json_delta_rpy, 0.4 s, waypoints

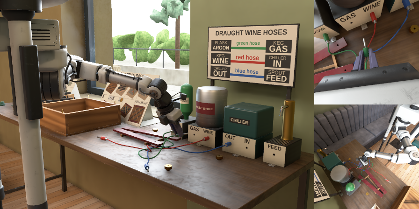R 780 -53 75, 48 -8 -87, -16 -99 1, 15. Base. Camera -224 -923 454, 70 69 -19, 70 -71 0

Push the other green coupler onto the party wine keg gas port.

{"arm": {"position": {"x": 45.3, "y": 23.7, "z": -21.3}, "rotation": {"roll": 0.2, "pitch": -0.2, "yaw": 8.4}, "grip": 0.00}, "base": {"forward": -0.3, "left": 0.3, "turn_left": 0.0}}
